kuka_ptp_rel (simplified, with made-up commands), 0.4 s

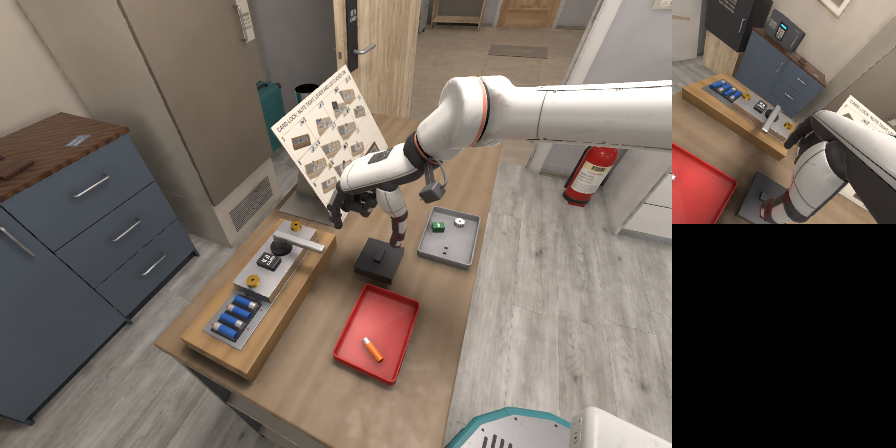R joints 21 6 102 14 47 -54, 643 -136 138, 3 1 -100, 100 10 3, 69, tips 21 5 177, 22 128 178, 8 62 106, -14 57 94, -30 55 84. Torso joints 385. Base. Camera 444 241 581, 41 -58 -70, -85 -53 -7

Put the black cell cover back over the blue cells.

PTP_REL {A1 4.44, A2 2.07, A3 5.11, A4 9.20, A5 -4.63, A6 -11.13}
GRIP(69.1)
